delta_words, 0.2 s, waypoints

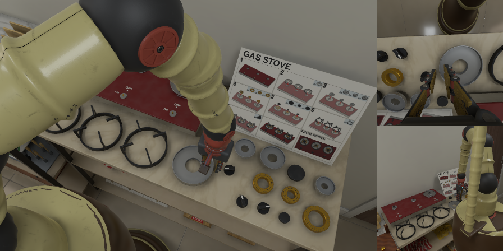R 66 865 345, 0 100 1, -92 0 39, 22. Base. Camera 1790, -1 87 50, 100 1 0

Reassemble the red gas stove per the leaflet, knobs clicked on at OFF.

R right 0 tipaway 0
